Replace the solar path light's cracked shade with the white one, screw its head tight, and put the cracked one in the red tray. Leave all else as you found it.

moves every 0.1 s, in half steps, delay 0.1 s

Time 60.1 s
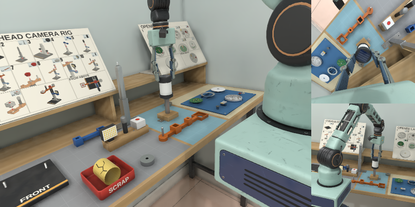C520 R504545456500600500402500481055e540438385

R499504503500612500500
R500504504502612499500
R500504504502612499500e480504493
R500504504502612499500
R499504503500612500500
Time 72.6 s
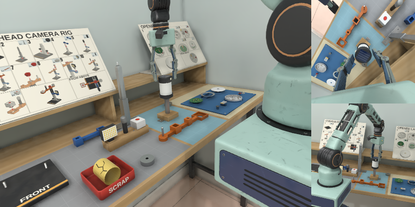C520 R504546456500600500406500466069e540438385

R500500500498390501500
R500500500501390502500
R500500500501390502500
R500500500500390500500
R500500500500390500500
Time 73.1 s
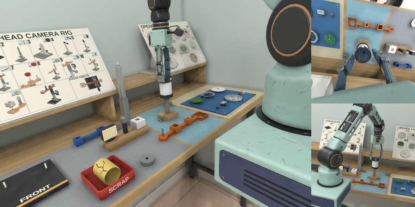C520 R504545456500600500471500404069e546439388

R500500500500390500500e532510516
R500500500500388500500
R501500502500390500500
R500500500501390502500
R500500500499390503500
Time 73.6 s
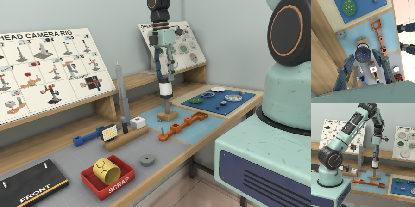C520 R504545456500600500568500427069e553442392

R500500500500390500500
R501502502500388500500
R500500500500392500500
R500500500500402500500
R500500500500420500500
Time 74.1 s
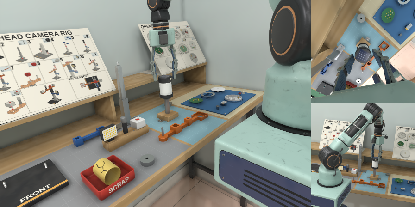C520 R504545456500600500596500529069e561446396

R500500500501452502500
hold
hold
hold
R500500500500500500481
hold
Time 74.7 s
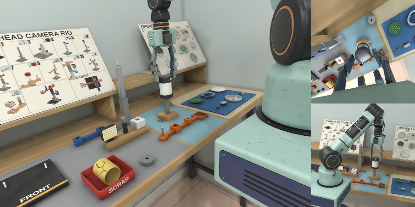C520 R504545456500600501587500549069e563447397

hold
hold
hold
hold
R500502500499506498492
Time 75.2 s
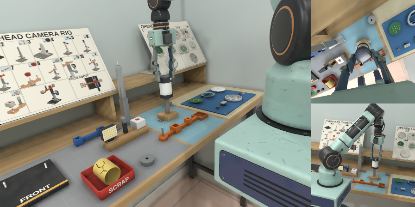C520 R504545456500600501587500549056e563447397

R500502500499536498500
R500502500500568500500
R500502500500590500500
R500502500499604498500
R500502500499608498500e478488490
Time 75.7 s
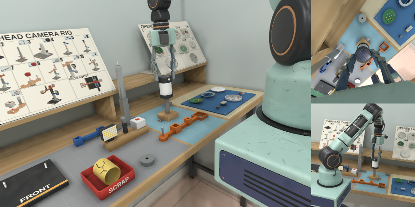C520 R504545456500600500600500506056e560445395

R500502500499612498500
R500502500499610498500
R500502500499610498500
R500502500499610498500
R500502500499610498500
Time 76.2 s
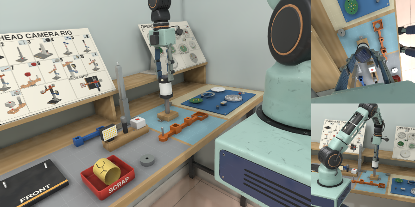C520 R504545456499600501556501417056e553441391

R500504500499610498500
R500504500497612499500
R500504500497610499500
R499504498497610499500
R499504498497612499500
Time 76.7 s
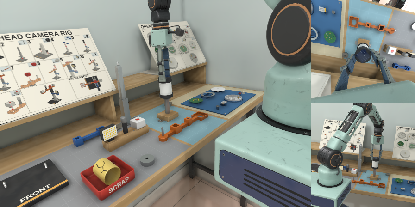C520 R504545456500600501457501410056e545439387

R499504498497612499500
R499504498498610501500e483502494
R499504498500608500500
R499504498500610500500
R499504498500610500500
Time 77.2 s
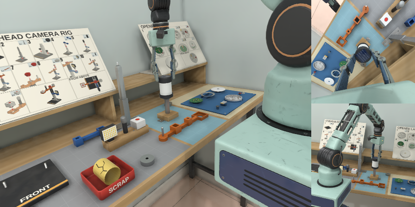C520 R504545456500600500400500492056e539438384

R499504498500612500500
R499504498500610500500
R499504498500610500500
R499504498500612500500
R499504498500610500500
